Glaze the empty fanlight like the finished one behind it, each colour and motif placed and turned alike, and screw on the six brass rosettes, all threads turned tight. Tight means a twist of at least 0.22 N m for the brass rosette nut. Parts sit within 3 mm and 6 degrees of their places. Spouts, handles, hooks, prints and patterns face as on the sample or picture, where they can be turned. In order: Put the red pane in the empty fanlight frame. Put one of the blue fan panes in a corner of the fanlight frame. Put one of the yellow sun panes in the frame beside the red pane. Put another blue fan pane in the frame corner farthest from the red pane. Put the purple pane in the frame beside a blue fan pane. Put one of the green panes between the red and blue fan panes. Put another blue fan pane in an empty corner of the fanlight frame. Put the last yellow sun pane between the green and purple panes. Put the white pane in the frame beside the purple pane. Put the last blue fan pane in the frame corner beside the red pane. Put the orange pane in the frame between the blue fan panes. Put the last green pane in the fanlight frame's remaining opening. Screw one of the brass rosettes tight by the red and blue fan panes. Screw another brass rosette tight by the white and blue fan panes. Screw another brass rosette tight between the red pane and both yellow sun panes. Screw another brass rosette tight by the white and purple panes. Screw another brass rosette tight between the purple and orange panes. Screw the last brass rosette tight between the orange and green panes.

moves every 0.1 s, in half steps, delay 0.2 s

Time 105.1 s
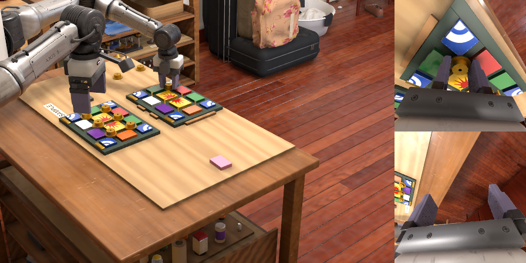C529 R438660571500600500481500402094e387635512 L473737754500600500600500493034e400666781

L500500500500404500482
L498500501500442500500
L498500501500478500500
hold
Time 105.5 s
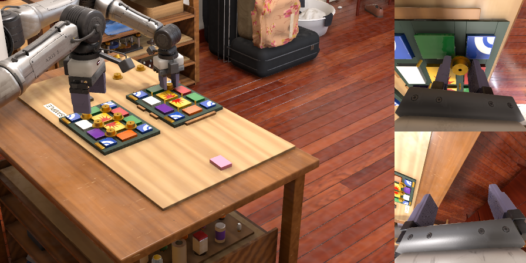C529 R438660571500600500481500402094e387635511 L473737754500600500583500556034e400666781

hold
hold
hold
hold
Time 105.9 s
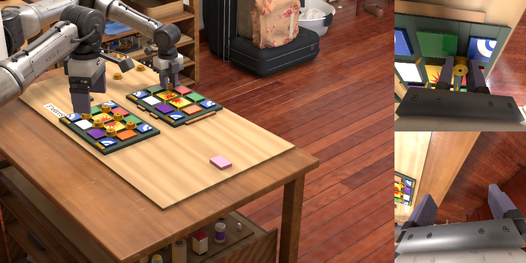C529 R438660571500600500481500402094e387635511 L473737754500600500582500557026e400666781

Re498500501 L500500500500546500500e502494499
L500500500500590500500
L500500500500616500500
L500500500500622500500
L500500500500624500500e503498501
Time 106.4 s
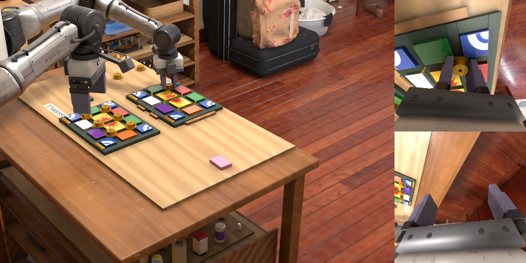C529 R438660571500600500481500402094e387635512 L473737754500600500600500497026e400666781

L500500500500624500500
L500500500500626500500
L500500500500626500500
L500500500500626500500e501498502
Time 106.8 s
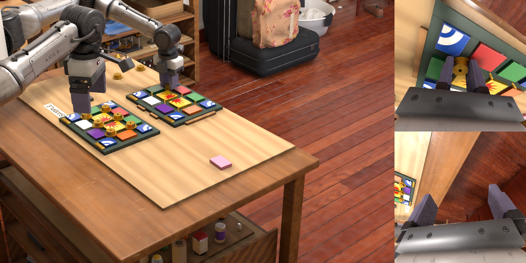C529 R438660571500600500481500402094e387635512 L473737754500600500569500427026e400666781

L500500500500624500500
L500500500500624500500
L498500501500626500500e501498502
L498500501500626500500
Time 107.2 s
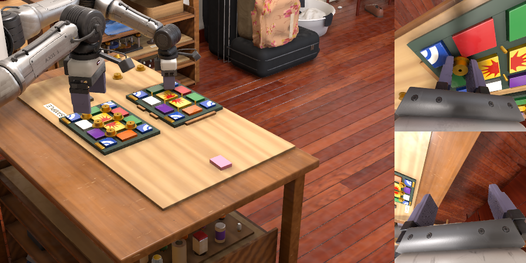C529 R438660571500600500481500402094e387635512 L473737754500600500475500403026e400666781

L498500501500626500500
L498500501500624500500
L498500501500624500500e501498502
L499500503500626500500
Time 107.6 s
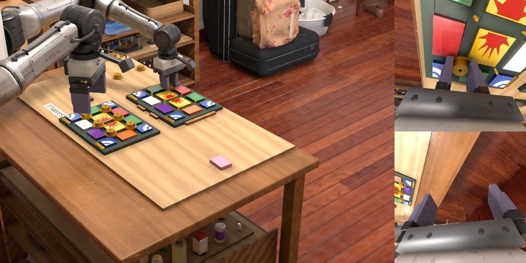C529 R438660571500600500481500402094e387635512 L473737754500600500409500459026e400666781

L501500502500626500500
L501500502500624500500
L501500502500624500500e501498502
L501500502500626500500
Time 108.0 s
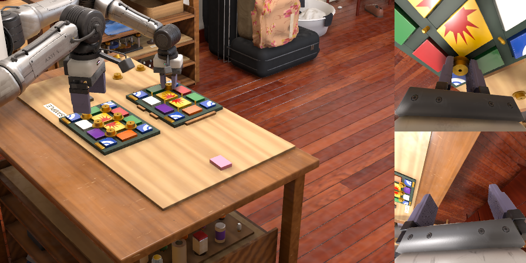C529 R438660571500600500481500402094e387635512 L473737754500600500407500536026e400666781

L501500502500624500500
L501500502502614499500
L501500502502596499510e501496502
L501500502500558500507
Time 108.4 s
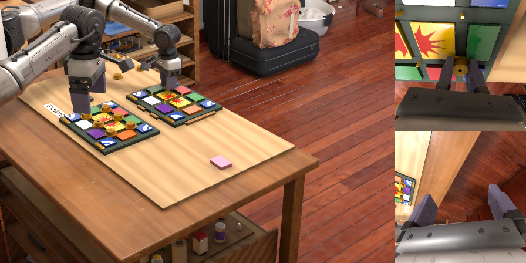C529 R438660571500600500481500402094e387635512 L473737754500600500475500597026e400666781

L501500502500522500500
hold
hold
hold
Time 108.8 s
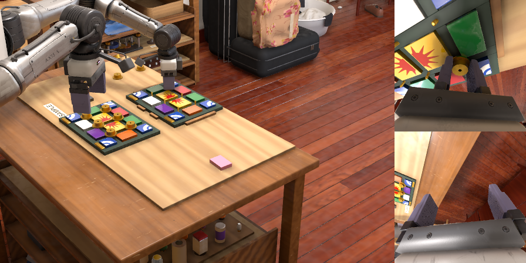C529 R438660571500600500481500402094e387635512 L473737754500600500492500600035e400665781

hold
hold
L500498500500456500500
L500500500500410500500
L500500500500384500500
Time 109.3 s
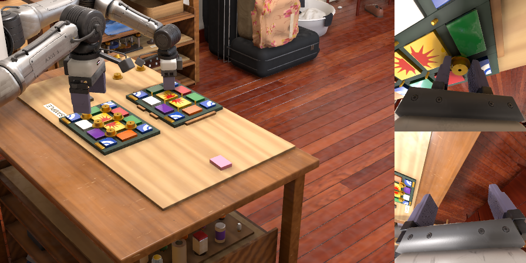C529 R438660571500600500481500402094e387635512 L473737754500600500481500598033e400665781

L500500500500378500500e501496502
L500500500500374500500
L502500499500374500500
L500500500500376500500
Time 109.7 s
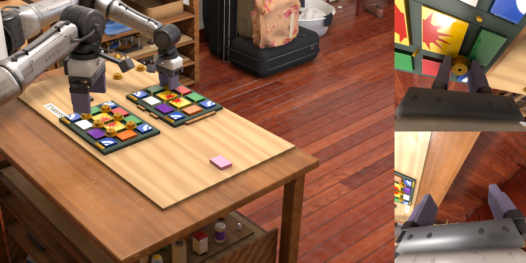C529 R438660571500600500481500402094e387635512 L473737754500600500413500550033e400665781

L500500500500376500500e501498502
L500500500500374500500
L500500500500374500500
L500500500500376500500e501498502
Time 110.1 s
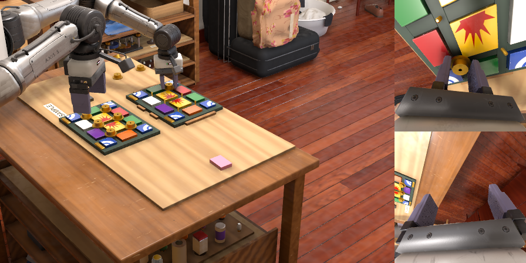C529 R438660571500600500481500402094e387635512 L473737754500600500407500463033e400666781

L500500500500376500500
L500498500500374500500
L500500500500374500500
L500500500500376500500e501496502
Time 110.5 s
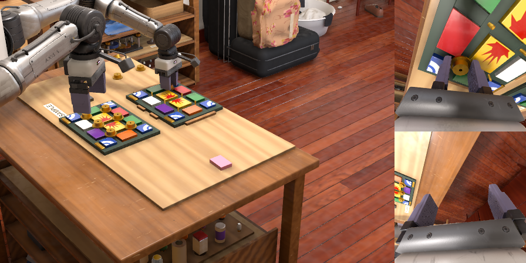C529 R438660571500600500481500402094e387635512 L473737754500600500471500404033e400666781

L500500500500376500500
L500500500500374500500
L500502500500374500500
L500500500500374500500e501498502
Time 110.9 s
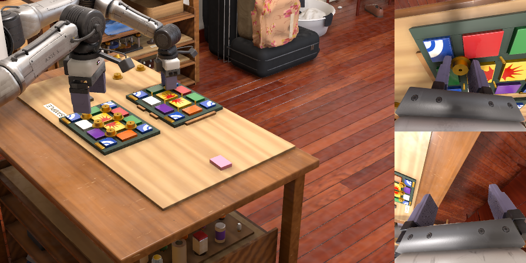C529 R438660571500600500481500402094e387635512 L473737754500600500557500418033e400666781

L500498500500376500500
L500498500500376500500
L500500500500378500500e499498503
L500502500500386500500
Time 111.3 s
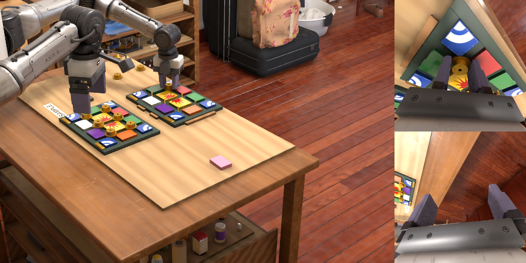C529 R438660571500600500481500402094e387635512 L473737754500600500600500504033e400666781

L500500500500404500483
L500500500500442500500
hold
hold
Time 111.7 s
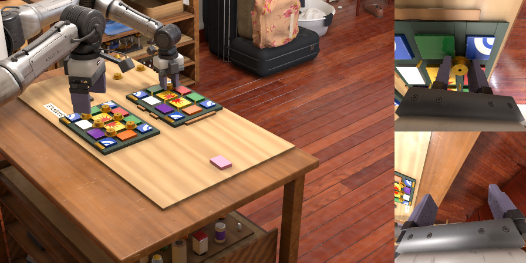C529 R438660571500600500481500402094e387635512 L473737754500600500582500557026e400666781

hold
hold
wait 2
L500500500500544500500
L500500500500590500500e501496502
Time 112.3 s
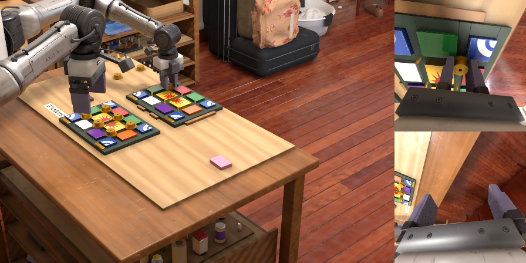C529 R438660571500600500481500402094e387635512 L473737754500600500582500557024e400666781

L500500500500616500500
L500500500500622500500
L500500500500624500500
L500500500500626500500e499498503
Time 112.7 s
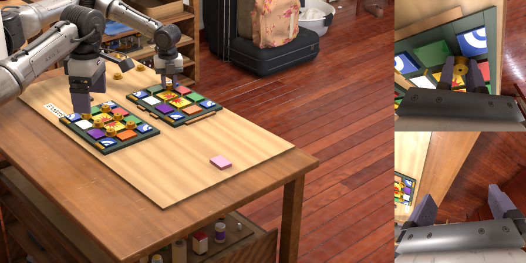C529 R438660571500600500481500402094e387635512 L473737754500600500600500497024e400666781

L500500500500626500500
L500500500500626500500
L500500500500624500500e499498503
L500500500500624500500
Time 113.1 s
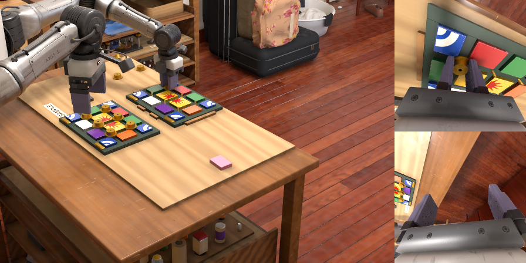C529 R438660571500600500481500402094e387635512 L473737754500600500560500420024e400666781

L500500500500626500500
L500500500500626500500
L500500500500626500500e501496502
L500500500500624500500
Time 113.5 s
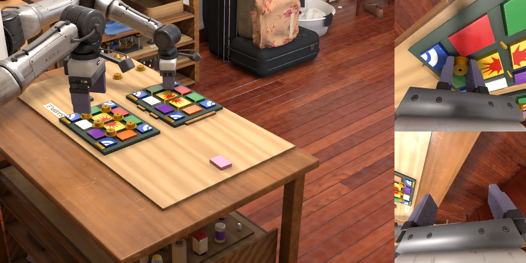C529 R438660571500600500481500402094e387635512 L473737754500600500464500407024e400666781

L500500500500624500500
L500500500500626500500
L500500500500626500500e501498502
L500500500500626500500
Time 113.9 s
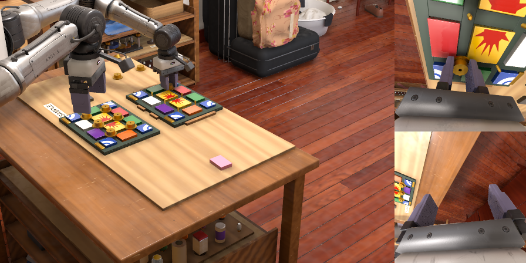C529 R438660571500600500481500402094e387635512 L473737754500600500409500459024e400666781

L500500500501624502500
L501500502501624502500
L501500502500626500500e501498502
L501500502500624500500
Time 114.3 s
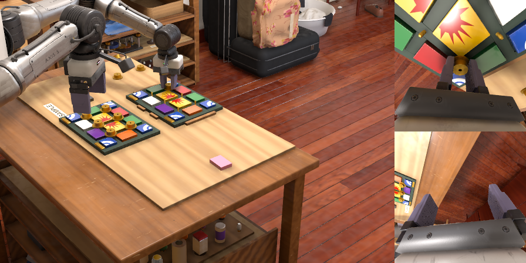C529 R438660571500600500481500402094e387635512 L473737754500600500411500546024e400666781

L501500502500612500500
L500500500500594500510
L500498500500558500509
L500498500500524500500
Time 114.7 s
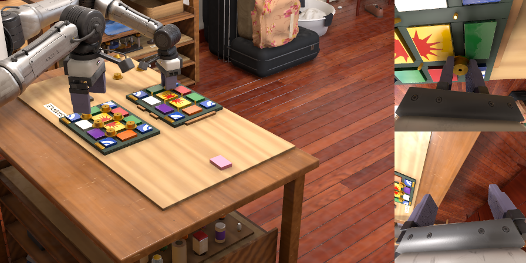C529 R438660571500600500481500402094e387635512 L473737754500600500475500597024e400666781

hold
hold
hold
hold
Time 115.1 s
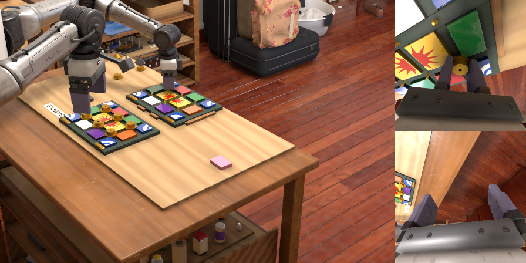C529 R438660571500600500481500402094e387635512 L473737754500600500492500600033e400666781

L500502500
hold
hold
hold
L500500500500456500500e503494501
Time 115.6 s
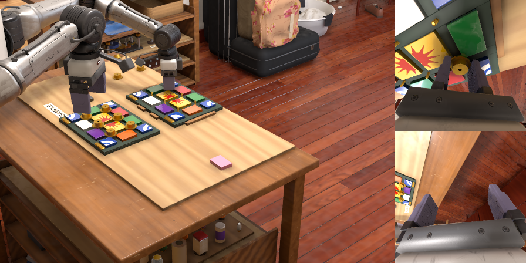C529 R438660571500600500481500402094e387635512 L473737754500600500492500600033e400666781

L500500500500410500500
L500498500500386500500
L500500500500380500500
L500500500500378500500e501498502
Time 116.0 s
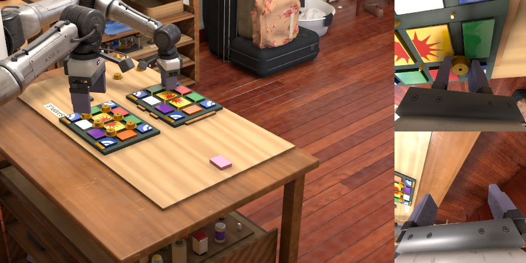C529 R438660571500600500481500402094e387635512 L473737754500600500436500576033e400666781

L500500500500378500500
L500500500500378500500
L500500500500378500500
L500500500500376500500e503496501
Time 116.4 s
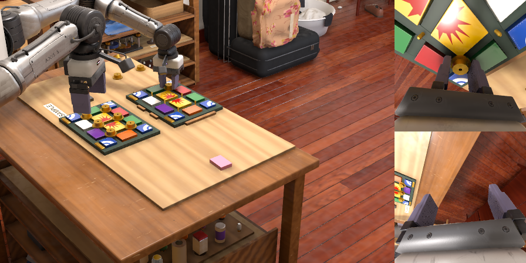C529 R438660571500600500481500402094e387635512 L473737754500600500401500510033e400666781

L500500500500378500500
L500500500500378500500
L500500500500378500500
L500500500500376500500e501498502
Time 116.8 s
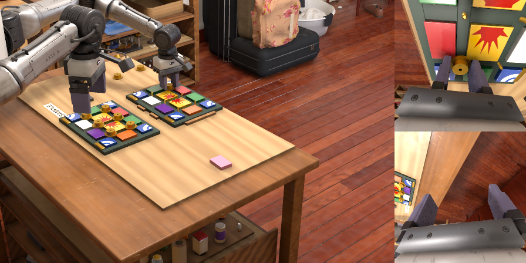C529 R438660571500600500481500402094e387635512 L473737754500600500437500422033e400666781

L500500500500378500500
L500500500500378500500
L500500500500378500500e501498502
L500500500500376500500
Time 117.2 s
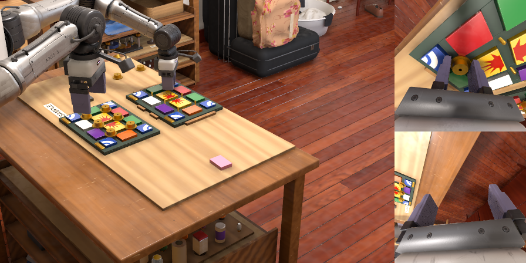C529 R438660571500600500481500402094e387635512 L473737754500600500520500402033e400666781

L500498500500378500500
L500500500500378500500
L500500500500380500500e501496502
L500500500500390500500
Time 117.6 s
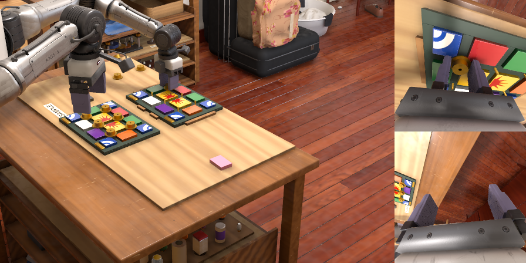C529 R438660571500600500481500402094e387635512 L473737754500600500583500444033e400666781

L500500500499406498483
L500500500500442500500
L500500500
hold
